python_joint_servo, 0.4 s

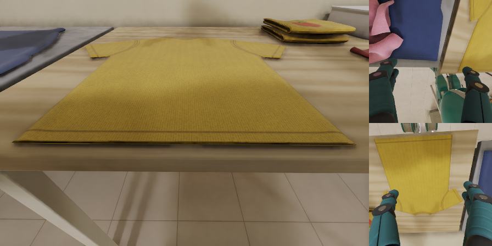R joints 121 25 -50 89 93 -115 2, 434 69 995, 0 0 -100, 0 100 0, 126, tips 0 -75 146, 12 74 147, -12 74 147. L joints 29 84 27 110 -72 109 -51, 390 397 930, -1 -29 -96, 11 -95 28, 126, tips 0 75 145, 12 -74 147, -12 -74 147. Torso joints 365. Base. Head 0 40. Camera 178 0 896, 76 0 -64, 0 -100 0
right.servo_j([2.107, 0.433, -0.869, 1.551, 1.625, -2.016, 0.031])
right.gripper.move(0.126)
right.move_thumb(0.000, -0.075, 0.146)
right.move_index(0.012, 0.074, 0.147)
right.move_middle(-0.012, 0.074, 0.147)
left.servo_j([0.502, 1.475, 0.465, 1.920, -1.261, 1.910, -0.883])
left.gripper.move(0.126)
left.move_thumb(0.000, 0.075, 0.145)
left.move_index(0.012, -0.074, 0.147)
left.move_middle(-0.012, -0.074, 0.147)
torso.move(0.365)
base.move(0.000, 0.000, 0.000)
head.move(0.002, 0.700)

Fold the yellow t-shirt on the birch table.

right.servo_j([2.106, 0.433, -0.868, 1.552, 1.625, -2.015, 0.031])
left.servo_j([0.823, 1.416, 0.111, 1.852, -1.298, 1.866, -0.850])
